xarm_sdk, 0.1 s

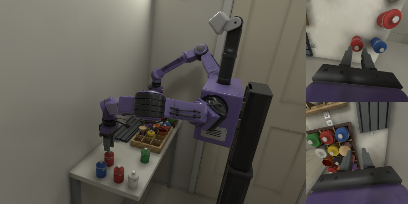R 501 -339 124, 0 0 -100, 100 3 0, 30. L 501 281 96, 0 0 -100, -3 100 0, 30. Base. Camera 38 1038 677, 31 -88 -36, -93 -36 9
right.set_servo_cartesian([500.9, -339.4, 123.6, -179.9, 0.1, 91.6])
right.set_gripper_position(270)
left.set_servo_cartesian([501.0, 280.7, 96.0, -179.9, 0.2, -178.0])
left.set_gripper_position(269)
base.move(0.0, 0.0, 0.0)

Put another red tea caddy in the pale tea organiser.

right.set_servo_cartesian([500.8, -339.6, 123.4, -179.9, 0.1, 91.6])
left.set_servo_cartesian([500.0, 279.8, 72.8, -179.9, 0.2, -178.5])
